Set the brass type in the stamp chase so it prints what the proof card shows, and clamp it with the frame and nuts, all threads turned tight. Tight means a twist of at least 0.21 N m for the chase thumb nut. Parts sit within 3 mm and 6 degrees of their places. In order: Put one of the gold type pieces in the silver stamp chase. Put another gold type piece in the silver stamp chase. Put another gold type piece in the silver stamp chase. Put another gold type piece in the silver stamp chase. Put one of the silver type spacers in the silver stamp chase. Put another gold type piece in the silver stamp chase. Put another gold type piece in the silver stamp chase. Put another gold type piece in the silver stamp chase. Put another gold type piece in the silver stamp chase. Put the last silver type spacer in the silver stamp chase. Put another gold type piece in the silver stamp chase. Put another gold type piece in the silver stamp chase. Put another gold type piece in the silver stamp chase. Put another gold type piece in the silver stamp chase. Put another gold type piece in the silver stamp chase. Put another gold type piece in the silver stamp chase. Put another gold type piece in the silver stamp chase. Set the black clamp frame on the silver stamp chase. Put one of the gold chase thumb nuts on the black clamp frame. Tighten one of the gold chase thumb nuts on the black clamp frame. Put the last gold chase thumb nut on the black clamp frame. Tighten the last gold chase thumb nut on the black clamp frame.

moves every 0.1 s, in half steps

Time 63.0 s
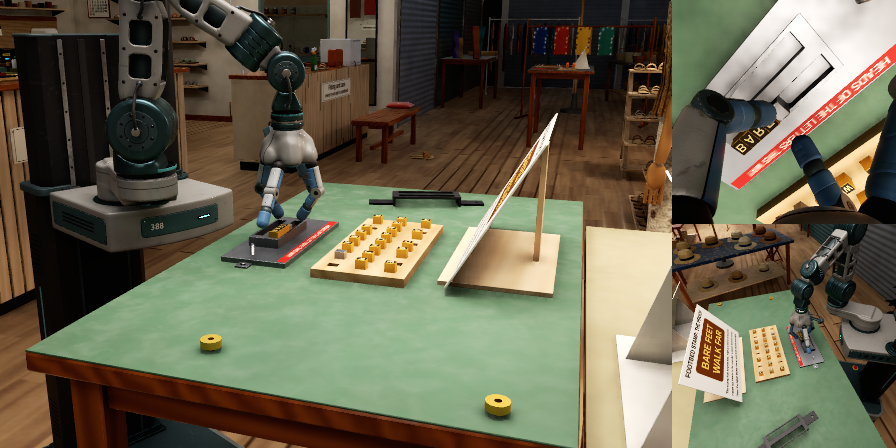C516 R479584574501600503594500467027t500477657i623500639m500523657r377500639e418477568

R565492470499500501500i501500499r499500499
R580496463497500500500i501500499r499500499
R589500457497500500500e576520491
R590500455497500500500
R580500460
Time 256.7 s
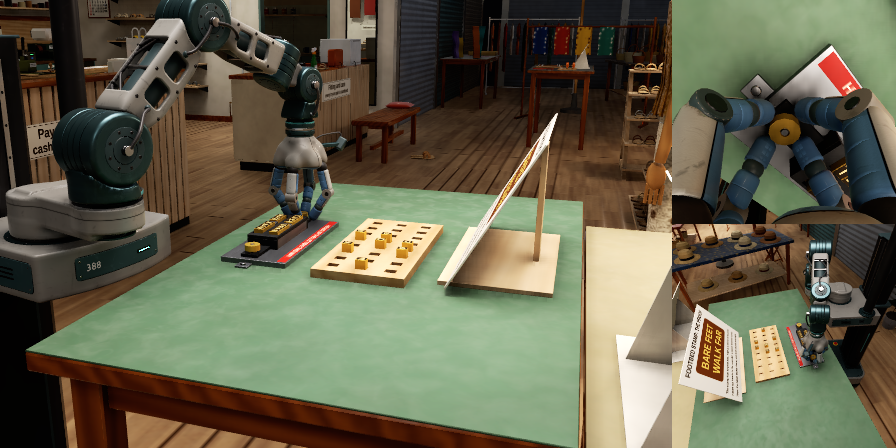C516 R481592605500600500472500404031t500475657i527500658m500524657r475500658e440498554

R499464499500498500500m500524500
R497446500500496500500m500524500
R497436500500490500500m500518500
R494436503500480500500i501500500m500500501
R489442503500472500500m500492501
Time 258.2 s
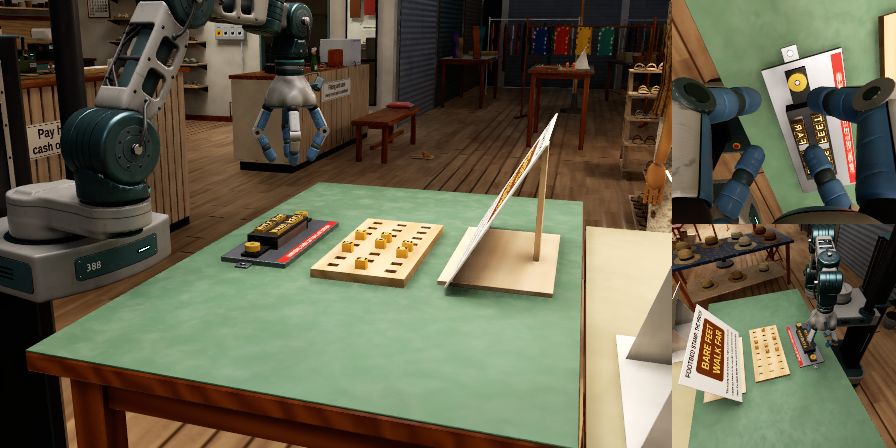C516 R476562607500600500517500402060t500461657i539500658m500540658r461500657e434489549

hold
hold
hold
hold
hold
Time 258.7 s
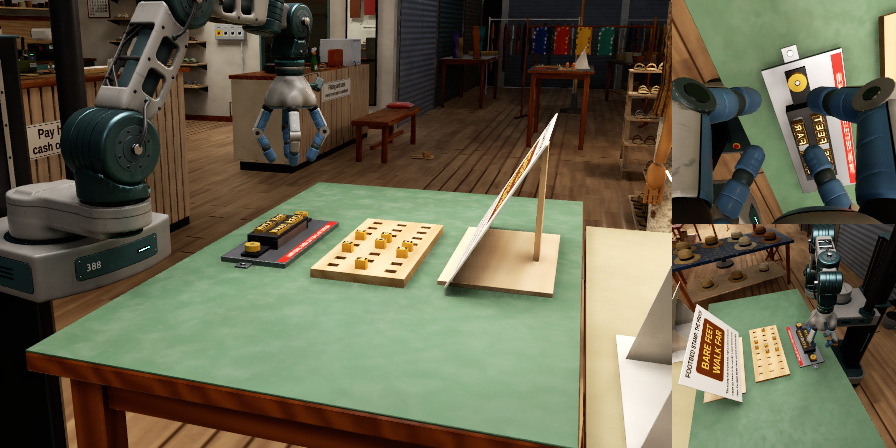C516 R476562607500600500517500402060t500461657i539500658m500540658r461500657e434489549

hold
hold
hold
hold
hold
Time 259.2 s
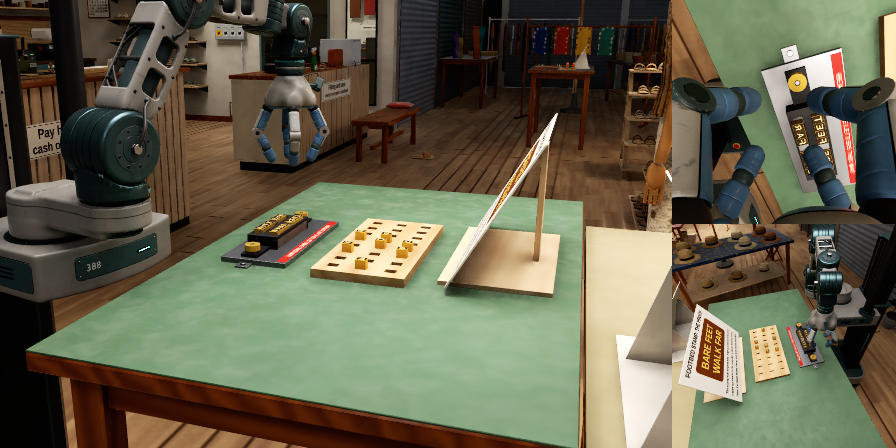C516 R476562607500600500517500402060t500461657i539500658m500540658r461500657e434489549

done
